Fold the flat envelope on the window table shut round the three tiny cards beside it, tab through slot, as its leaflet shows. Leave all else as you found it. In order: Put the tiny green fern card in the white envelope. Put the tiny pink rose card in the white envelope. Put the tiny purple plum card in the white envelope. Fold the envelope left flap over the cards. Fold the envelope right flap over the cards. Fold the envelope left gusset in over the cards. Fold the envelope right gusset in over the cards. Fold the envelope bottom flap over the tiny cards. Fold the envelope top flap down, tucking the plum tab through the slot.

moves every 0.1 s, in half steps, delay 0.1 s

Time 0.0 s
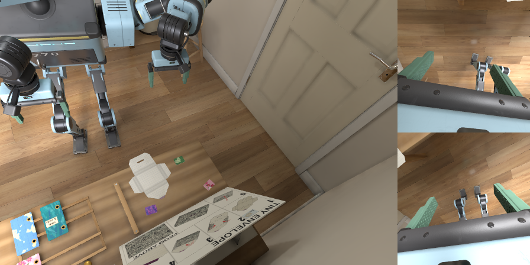C555 R411658354500600500405500470110e335614364 L498657403500600499405499469110e516610478

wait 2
L501500498497502500500
L504502495496504499500
L506504492491506498500
L508504486487508497500e503506512
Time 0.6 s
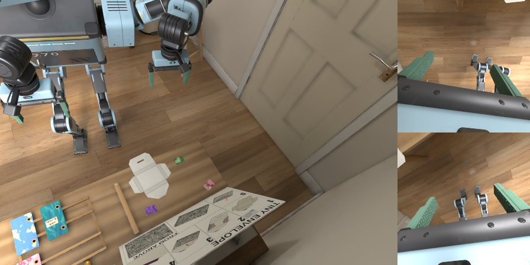C555 R411658354500600500405500470110e335614364 L499657402500600495404499472110e517611479

L511504483482512496500e503508515
L511504480479516494500e505512519
L511504476477518494500e507518521
L512502472472520493500e508522522
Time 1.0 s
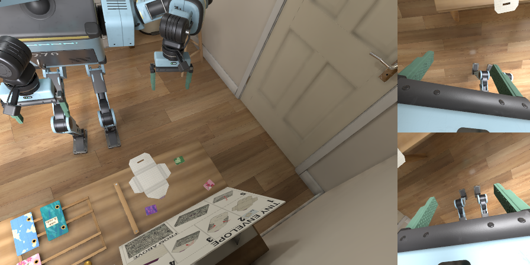C555 R411658354500600500405500470110e335614364 L501658398503598480401499483110e518614483

L512498469469524491500e509524525
L510494465467528487500e510528526
L507492462464530484500e510532526
L501486460460534483500e510538529
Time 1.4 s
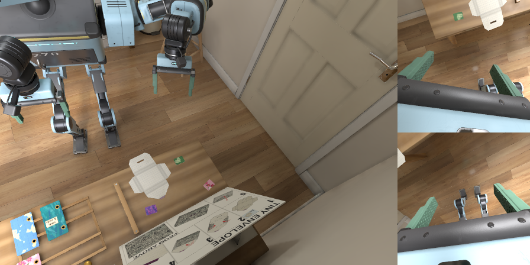C555 R411658354500600500405500470110e335614364 L503657390505590456400507503110e520619488

L495476458455536480500e510542529
L491468457453538476500e512548527
L484460456448540472500e510550523
L477450459445540469500e509554520
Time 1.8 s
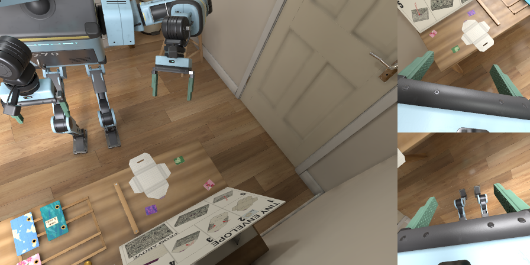C555 R411658354500600500405500470110e335614364 L501650381502567426408530525110e522629494

L470436464441538468500e510564516
L468422467435534469500e510568510
L470410474431530471500e509576502
L476404481431524474500e508576493
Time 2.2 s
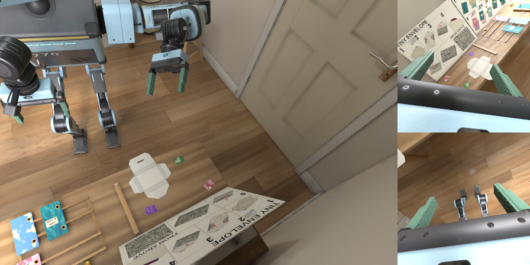C555 R411658354500600500405500470110e335614364 L495634374491526404426563524110e524643496

L483406486432520477500e505572481
L487414487433516472500e506568477
L489426489436514468500
L486440492440514463500
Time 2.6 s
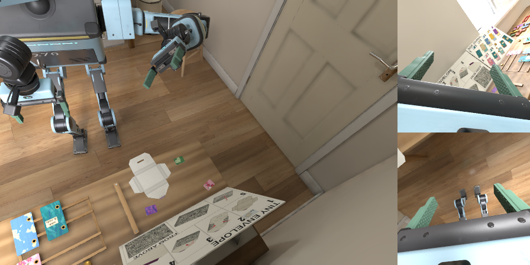C555 R411658354500600500405500470110e335614364 L491615371479481404445583496110e525656491

L475452496441512458500
L462466500444512455500
L446478503445516454500e500524454
L430492508446518449500
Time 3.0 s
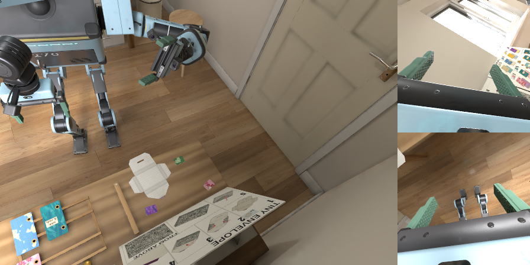C555 R411658354500600500405500470110e335614364 L483607371458453422473588462110e525664482

L416510513447520448500
L408524516448522446500
L400540520449526442500e496502441
L393554525447528438500e496492441
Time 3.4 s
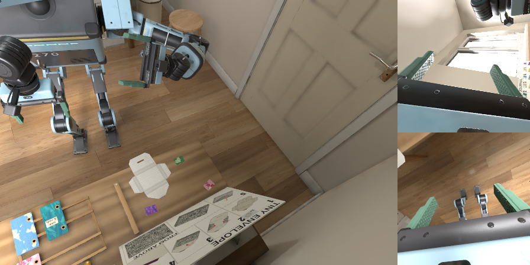C555 R411658354500600500405500470110e335614364 L462612374426452452498572431110e524667469

L391568534441526433500e495486442
L395578539436526429500e495480445
L408582539433526429500e494474447
L423586539432526431500e493466451
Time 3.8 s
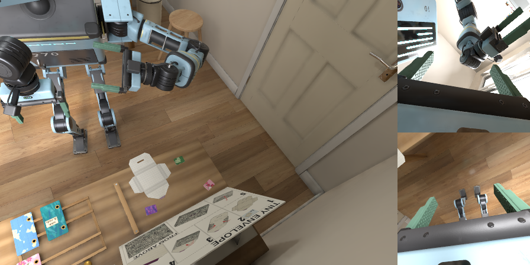C555 R411658354500600500405500470110e335614364 L439628382403483485509529405110e523663457

L440590534431528433500e492464455
L459592529434532435500e491462457
L477592523438534436500e491458463
L493590515444536438500e492458468
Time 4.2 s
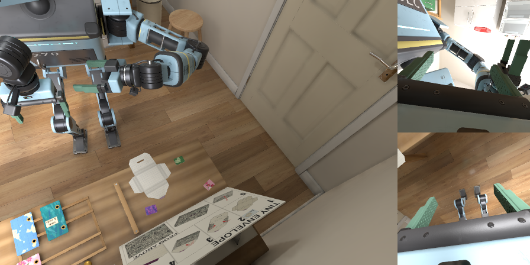C555 R411658354500600500405500470110e335614364 L429651389407536507483474405110e521655448

L507582508448538441500e489454469
L522574502453538443500e488458470
L532566498459536445500e489460476
L540556491465536447500e489460479
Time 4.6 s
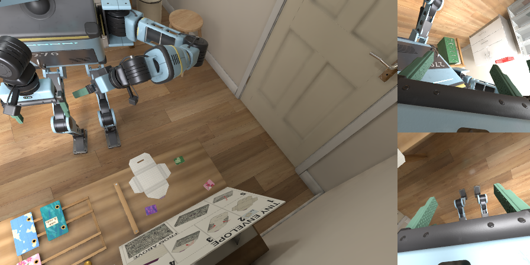C555 R411658354500600500405500470110e335614364 L434665390430570511448461424110e519646442

L547546489468534450500e488456483
L548536487473532453500e490462487
L550526486479528455500e489462489
L551518484482524458500e489468489
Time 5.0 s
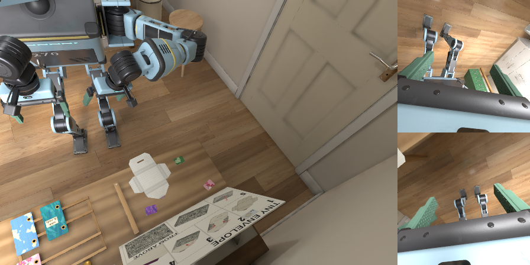C555 R411658354500600500405500470110e335614364 L444673387462592508420471448110e516638439

L548510484484522462500e491470493
L543506488488520467500e491470495
L539502490490518471500e492476497
L533500490494514475500e494484495
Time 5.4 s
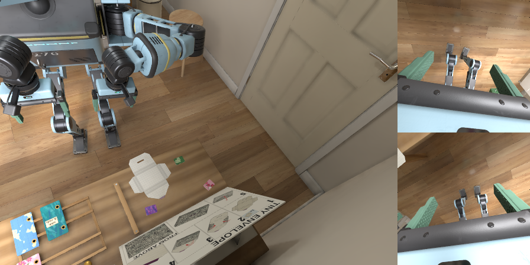C555 R411658354500600500405500470110e335614364 L454675384487599502408489464110e514632437

L527496491495510481500e491480495
L521496493497508485500
L512498497497504490500
L507500498498502496500
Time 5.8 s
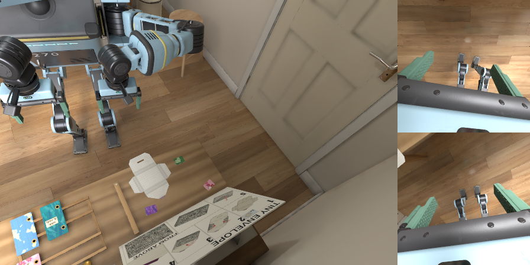C555 R411658354500600500405500470110e335614364 L459674382500600500405500469110e513629437

hold
L500500500
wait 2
B501501500
B503504502
B507508504
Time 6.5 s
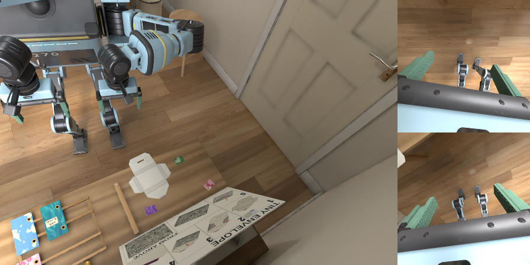C555 R412658353500600500405500470110e336614363 L460674382500600500405500470110e514629437

B512513507
B517518509
B521522511
B525525513
